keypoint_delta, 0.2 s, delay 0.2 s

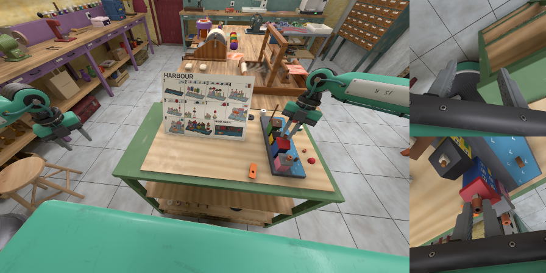R 326 411 356, -21 94 -28, 80 1 -60, 15. L -503 433 335, 0 100 1, 73 -1 68, 59. Base. Camera 556, 0 76 65, 100 0 0

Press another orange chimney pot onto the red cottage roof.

R500512500512500490488500508 L500500500500501500500500500
